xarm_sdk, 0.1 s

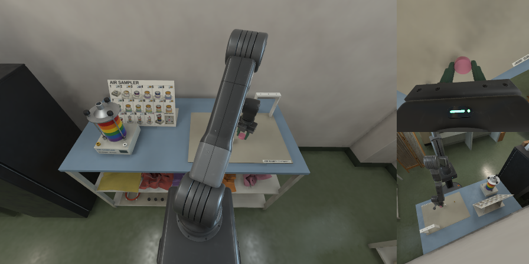R 520 -250 834, 0 0 -100, -57 -82 0, 40. Base. Head 1 49. Camera -90 0 1571, 65 1 -76, 2 -100 0
arm.set_servo_cartesian([519.8, -249.6, 834.3, 180.0, 0.1, -35.1])
arm.set_gripper_position(308)
base.move(0.0, 0.0, 0.0)
head.move(1.0, 49.2)

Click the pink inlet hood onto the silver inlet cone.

arm.set_servo_cartesian([519.8, -199.3, 853.8, 180.1, 0.1, -35.1])
arm.set_gripper_position(244)
head.move(0.9, 49.2)
